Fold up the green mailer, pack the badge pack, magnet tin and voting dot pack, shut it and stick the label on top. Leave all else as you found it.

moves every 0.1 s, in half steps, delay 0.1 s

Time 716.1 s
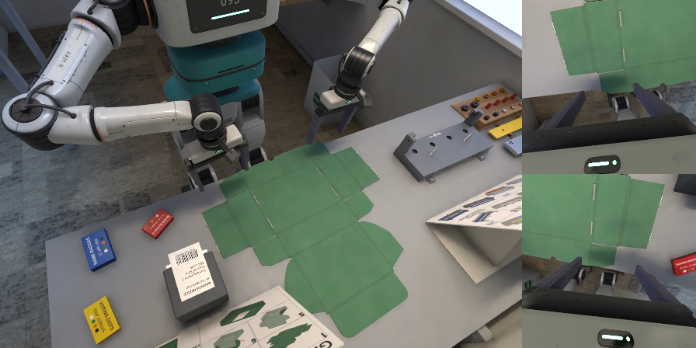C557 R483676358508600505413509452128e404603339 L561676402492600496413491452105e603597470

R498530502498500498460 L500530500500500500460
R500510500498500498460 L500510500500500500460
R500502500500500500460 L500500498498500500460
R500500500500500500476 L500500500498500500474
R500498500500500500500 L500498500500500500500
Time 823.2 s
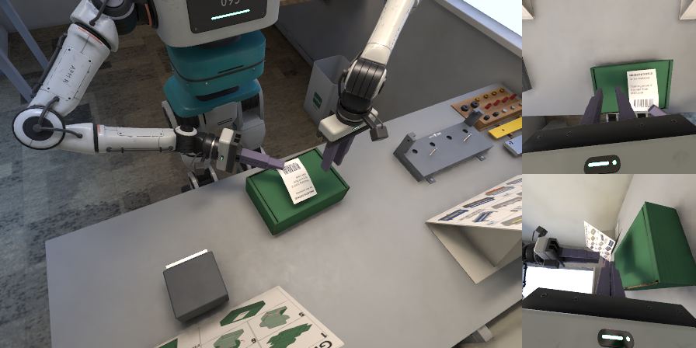C557 R524658358597514482486599502000e391621350 L550654355502600498415500448030e576562418

R494534506 L426554449498506500500
R497530508 L447556466
R497526508 L471554482
R498516504 L487542493
R498504502500500500514 L498524498
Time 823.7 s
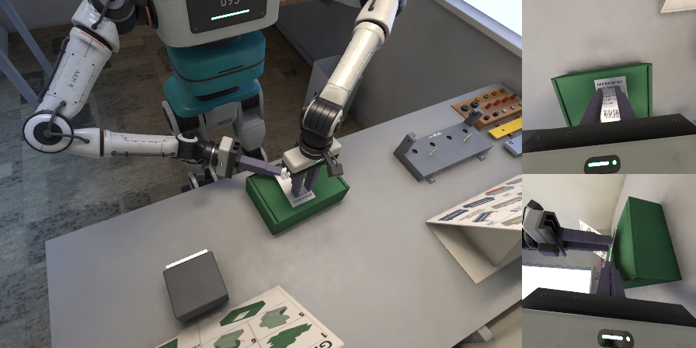C557 R522666359597514482487599503000e392625352 L536669345502600498413500451030e566572408

R500494500
R500492500
R500492500
R492496501500498500515 L502508502
R454496497
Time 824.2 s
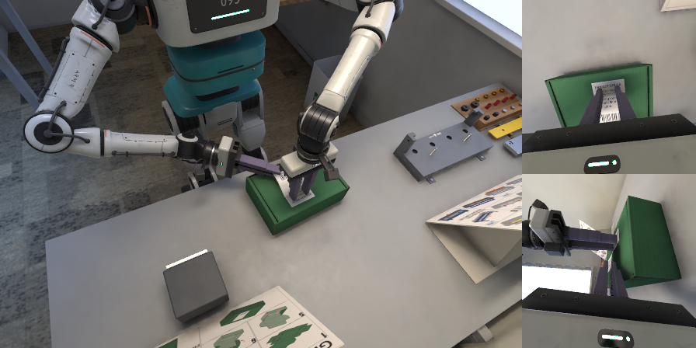C557 R522665359597514482487599503015e391624352 L535670345502600497413500451030e566572408

R413490492500498500511 L502508502
R404476479500490500500
R417466464500482500513e429412511
R429460455500478500500e450404504 L500500504
R434458453500478500500e462414507 L499492508
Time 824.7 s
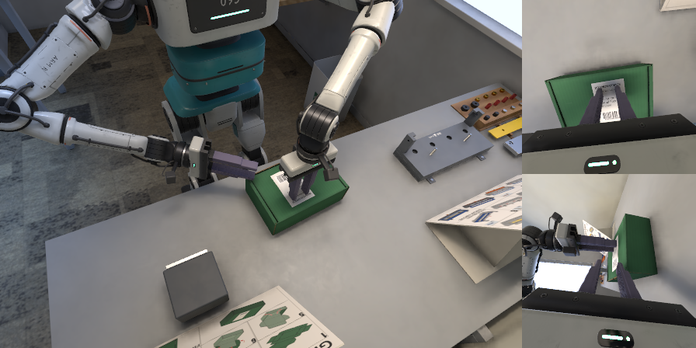C557 R501659354599514490486599501039e372605356 L535670345502600497413500451030e566572408

R434456451500476500513 L489488521
R430452449500474500500 L479490540
R432456453502476500508 L479502540
R443464460502480500500 L488516523
R462476473500486500500 L495518508
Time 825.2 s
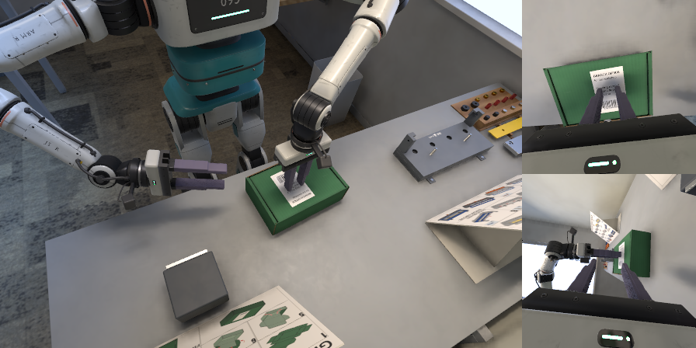C557 R483647341598514511486599498060e364591361 L531669352502600497413500451030e568568410

R483490487
R498498496500498500500 L496502504
L495492508
L487486521
L479488538
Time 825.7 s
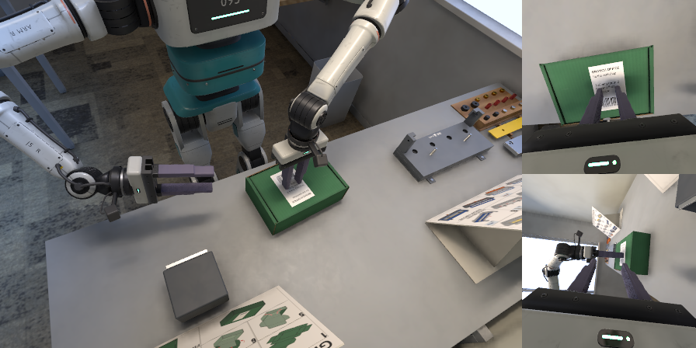C557 R479645338598514516486599498060e363591362 L531669354502600497413500451030e568567411

L477502540
L488516523
L497520508
hold
L509482507500502500503
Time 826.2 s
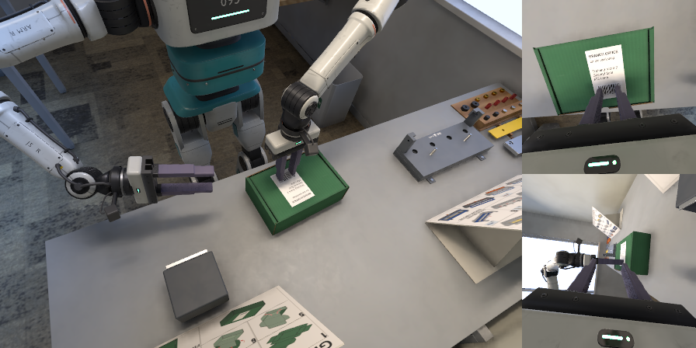C557 R479645338598514516486599498060e364591362 L527670361502600497413500451030e568565412

L527442518500506498500e520458533
L554420530498512496511e540442559
L580430546496518496500e558452580
L596446555494522494518
L602454559493522492500
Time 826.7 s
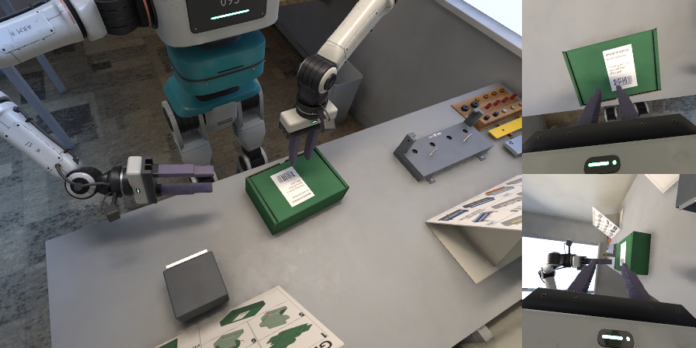C557 R479645339598514516486599498060e364591362 L538657367504600494409501458041e577556424

L603456561495522492508
L602456559496522494500e563512618
L594462553496520494504e552524611
L579470544498518494500e537526594
L552480530500512494500e520522559
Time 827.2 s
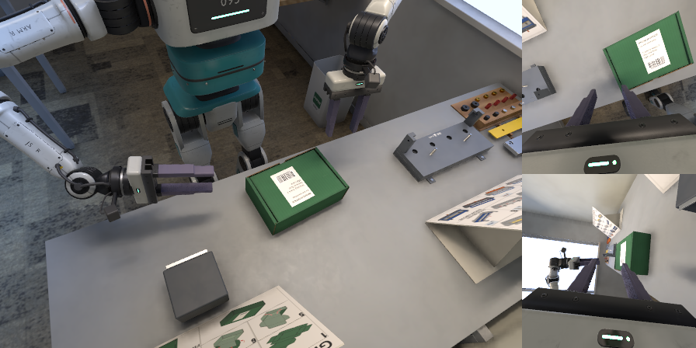C557 R480645339598514516486599498060e364591362 L567644384507599485402504480060e596557460

L523490512
hold
hold
hold
hold
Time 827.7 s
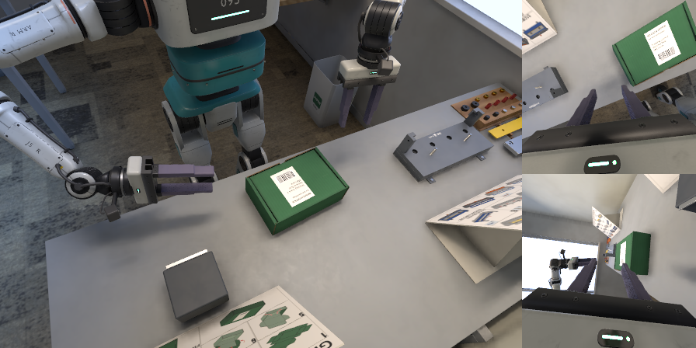C557 R479645338598514516486599498060e363591362 L572642386508599485402506483060e597558463

hold
hold
hold
hold
hold
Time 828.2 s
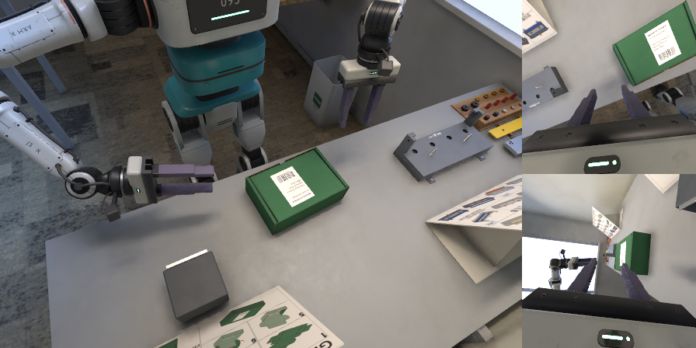C557 R479645338598514516486599498060e363591362 L572642387509599485402506483060e597558463

hold
hold
hold
hold
hold
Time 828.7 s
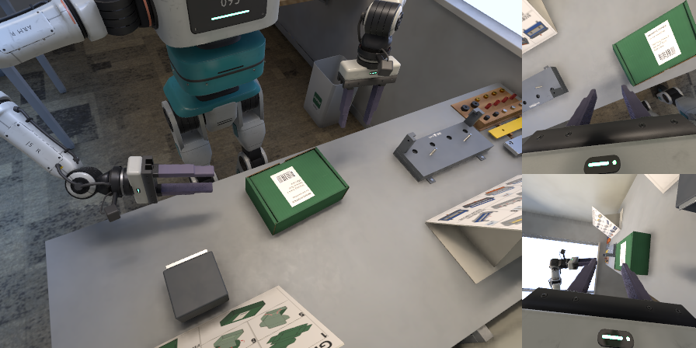C557 R479645338598514516486599498060e363591362 L572642387509599485402506483060e597558462

done
